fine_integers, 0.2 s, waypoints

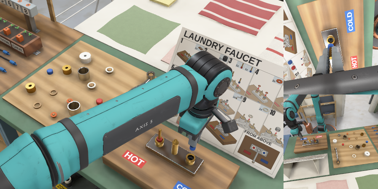R 528 -204 161, 0 0 -100, -99 13 0, 7. Camera 4 -327 873, 61 32 -72, 47 -88 0
52780,-20399,16115,20712,-23572,-3,690

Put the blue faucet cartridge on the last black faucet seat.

52808,-20373,15809,20710,-23565,11,13
